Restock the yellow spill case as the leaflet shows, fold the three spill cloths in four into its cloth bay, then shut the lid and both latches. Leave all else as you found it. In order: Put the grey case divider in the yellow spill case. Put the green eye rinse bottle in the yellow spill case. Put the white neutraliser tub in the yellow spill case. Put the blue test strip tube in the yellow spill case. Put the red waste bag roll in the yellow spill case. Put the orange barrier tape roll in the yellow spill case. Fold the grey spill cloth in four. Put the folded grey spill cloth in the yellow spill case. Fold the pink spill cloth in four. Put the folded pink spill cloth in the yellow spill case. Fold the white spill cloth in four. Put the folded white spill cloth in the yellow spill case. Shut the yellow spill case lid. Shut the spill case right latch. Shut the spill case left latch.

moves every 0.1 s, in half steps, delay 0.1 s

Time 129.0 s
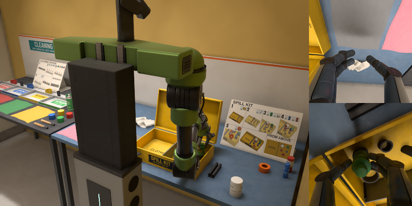C522 R569708590500600500422500437044t500469645i512528646m488532646e533676498 L443673655510598515416500555026t500522646i512479647m488479647e441673572

hold
hold
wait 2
Rt500499501
hold
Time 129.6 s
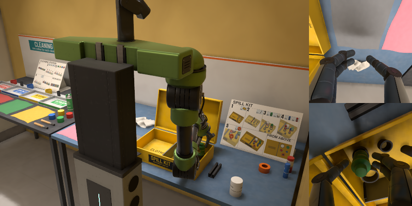C522 R569708590500600500422500437055t500463646i512535646m488535646e533676498 L443673655510598515416500555026t500522646i512479647m488479647e441673572

R501500498
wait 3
R501492498t500491499i500509500m500509500
R501484498t500485499i500513500m500512500
R501468498t500483499
R501452498t500484499
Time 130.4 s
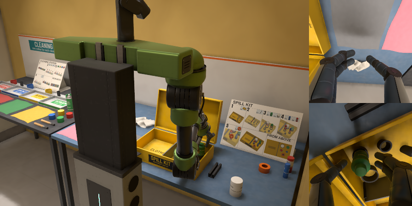C522 R568707589500600500422500437071t500457645i512545646m488545646e533676499 L443672655510598515416500555026t500522646i512479647m488479647e441673572

R504438498t500485499
R508430491500502500500t500487499
R513436472500508500500t500493499
R518448450500514500500t500504501
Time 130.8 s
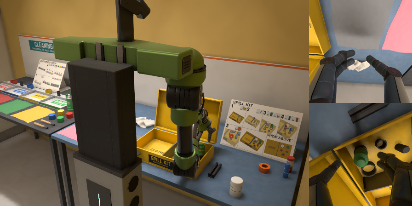C522 R569697588500600500422500438087t500443644i512547646m488547646e534676501 L443673655510598515416500555026t500522646i512479647m488479647e441673572

R524462425500520500500t500508501
R531476406500524500500
R538486394500528500500
R543494387498530499500
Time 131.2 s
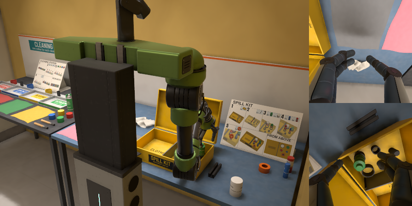C522 R574692576500600501415500448080t500450645i512547646m488547646e533677494 L443672655510598515416500555026t500522646i512479647m488479647e441673572

R544498386498530499500
R542502385498530499500
R544504386500530500500
R544506386500530500500
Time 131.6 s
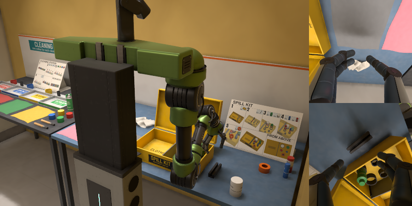C522 R581693559500600501408500462079t500451645i512547646m488547646e530678484 L443673655510598515416500555026t500522646i512479647m488479647e441673572

R544508386500530500500
R544510386498530499500
R544512386498528499500
R544512386498528499500
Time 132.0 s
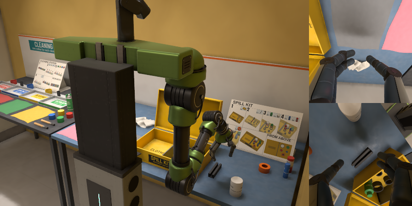C522 R588694541500600501403500477079t500451645i512547646m488547646e524678476 L443672655510598515416500555026t500522646i512479647m488479647e441673572

R544512386498528499500
R544510388498530499500
R540510395498528499500
R535508406498524499500
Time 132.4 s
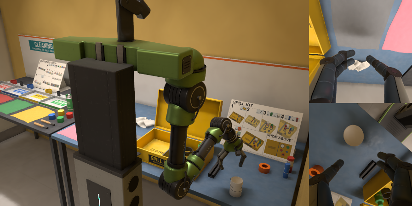C522 R595696524500600501400500492079t500451645i512548646m488547646e518677472 L443672655510598515416500555026t500522646i512479647m488479647e441673572

R527506427498518499500
R519504448498514499500
R510502469
hold
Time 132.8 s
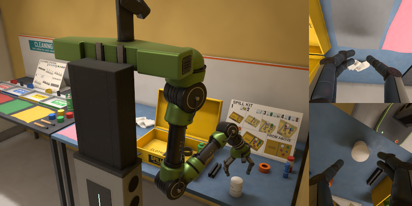C522 R598697515500600500400500501079t500451645i512548646m488547646e515677472 L443672655510598515416500555026t500522646i512479647m488479647e441673572

R503500492
hold
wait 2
R498508499
R497518501
